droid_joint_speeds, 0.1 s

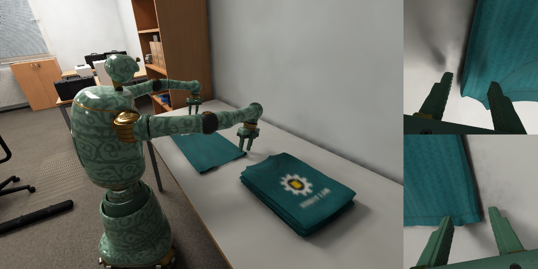R joints 103 28 -98 44 -119 116 -114, 637 -317 34, -23 1 -97, 97 1 -23, 45. L joints 107 29 -108 50 142 -109 -36, 633 304 37, -21 0 -98, -98 0 21, 45. Torso joints 196. Base. Camera 59 -1014 623, 38 79 -48, 88 -47 -9

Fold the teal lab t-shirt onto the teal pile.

[0.12, 0.24, 0.08, 0.43, -0.04, -0.08, 0.25, 0.55, 0.20, 0.25, 0.03, 0.53, -0.24, 0.23, 0.15, 0.54, 0.000, 0.000, 0.000, 0.00]
